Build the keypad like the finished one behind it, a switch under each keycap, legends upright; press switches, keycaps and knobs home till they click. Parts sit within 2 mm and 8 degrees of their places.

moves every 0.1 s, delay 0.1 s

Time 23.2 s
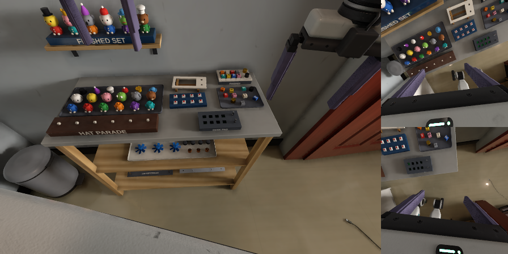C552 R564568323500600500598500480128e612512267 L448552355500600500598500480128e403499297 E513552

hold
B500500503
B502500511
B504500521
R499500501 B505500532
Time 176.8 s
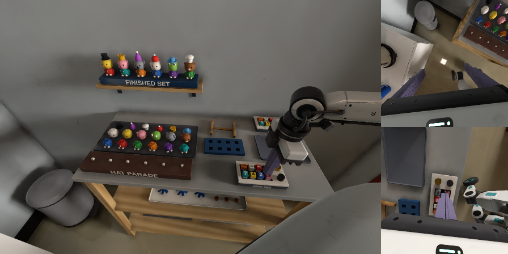C542 R562618328500600500492500400000e625533289 L381555288500600500587500550128e384503214 E471542

R489503517
R493503510
hold
hold
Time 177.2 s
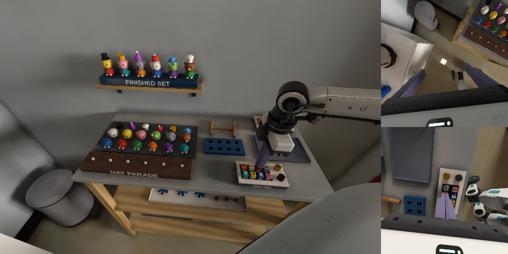C542 R558619334500600499492499400000e622538296 L381555288500600500587500550128e384503214 E471542

hold
R500503499501500500500
R500505498
R500506499
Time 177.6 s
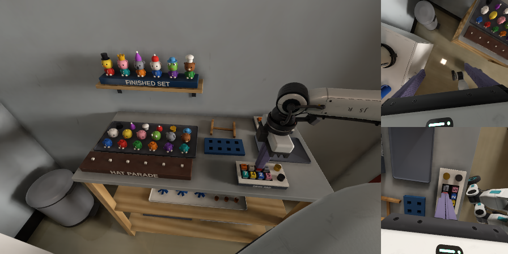C542 R558620333500600500492500400000e622538296 L381555288500600500587500550128e384503214 E471542

R501507500
R501510500
R501514500
R501516500
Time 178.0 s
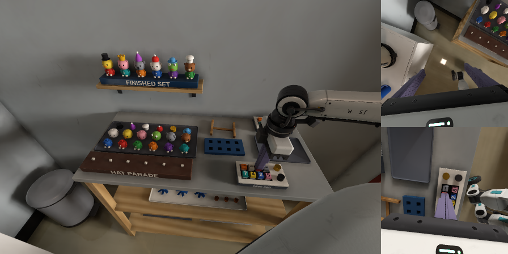C542 R558621334500600501492501400000e622538296 L381555288500600500587500550128e384503215 E471542

R501517500
R501518500
hold
hold
R501502500
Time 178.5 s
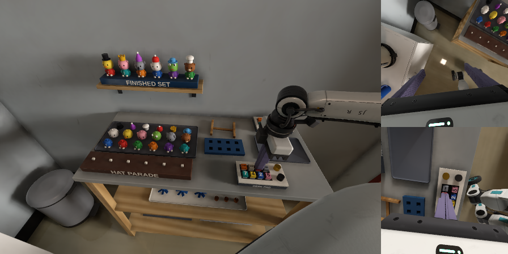C542 R558621334500600501492501400000e622538297 L381555288500600500587500550128e384503215 E471542

R501484500499500500540
R500463498500500500540
R499453494501500500540
R499466490500500500540
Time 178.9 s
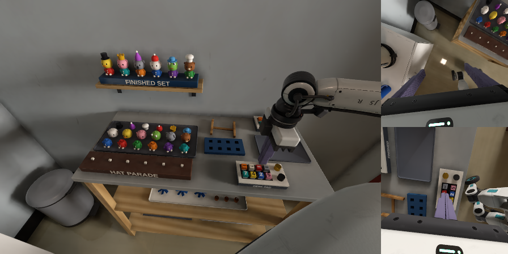C542 R558610332500600501492501400005e623536295 L381555288500600500587500550128e384503214 E471542

R499482487499500500540
R499492485500500500540
R498494484500500500540
R498486484500500500540
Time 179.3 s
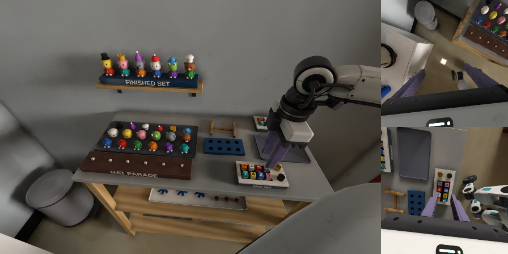C542 R558602326500600501492501400043e624534291 L381555288500600500587500550128e384503214 E471542

R499479486499500500540
R500482490499500500540
R499489493500500500540
R499496497500500500540
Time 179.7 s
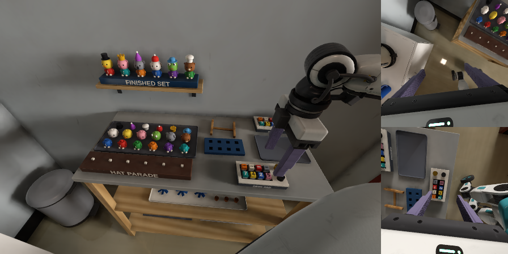C542 R557595321500600501492501400080e625532289 L381555288500600500587500550128e384503214 E471542

R500499499499500500540
R500500500499500500529
hold
hold
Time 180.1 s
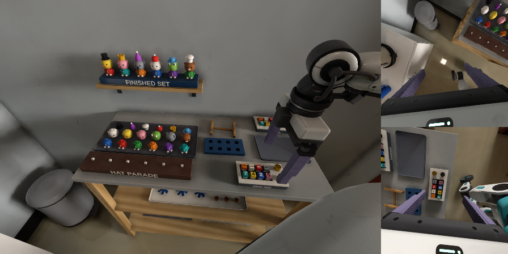C542 R557594320500600500492500400127e625532289 L381555288500600500587500550128e384503214 E471542

hold
hold
hold
hold
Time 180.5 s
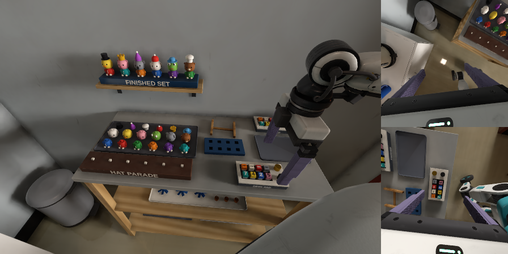C542 R557594320500600500492500400127e625533289 L381555288500600500587500550128e384503214 E471542

hold
hold
hold
hold
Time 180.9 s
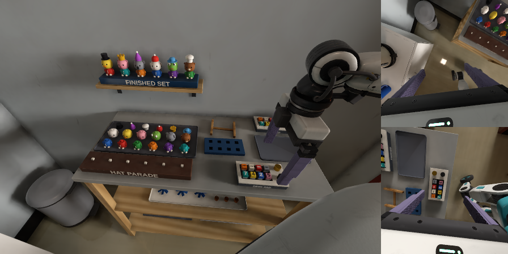C542 R557594320500600500492500400127e625533289 L381555288500600500587500550128e384503214 E471542

done
